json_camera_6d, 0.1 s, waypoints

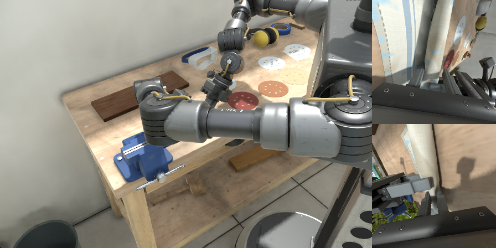R 66 -36 1098, -47 84 27, 68 15 72, 14. L 35 -52 1119, 70 11 70, 43 -85 -30, 44. Base. Camera 732, -5 -76 -65
{"right": {"position": [0.066, -0.036, 1.098], "rotation": [-0.567, -0.518, 0.641, 0.678, 0.148, 0.720], "gripper": 0.014}, "left": {"position": [0.035, -0.052, 1.119], "rotation": [-0.564, -0.518, 0.643, 0.433, -0.849, -0.304], "gripper": 0.044}, "base": [0.000, 0.000, 0.000]}

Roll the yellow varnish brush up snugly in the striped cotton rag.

{"right": {"position": [0.065, -0.033, 1.098], "rotation": [-0.567, -0.516, 0.642, 0.751, -0.006, 0.660], "gripper": 0.013}, "left": {"position": [0.005, -0.064, 1.085], "rotation": [-0.564, -0.518, 0.643, 0.432, -0.849, -0.304], "gripper": 0.051}, "base": [0.000, 0.000, -0.001]}
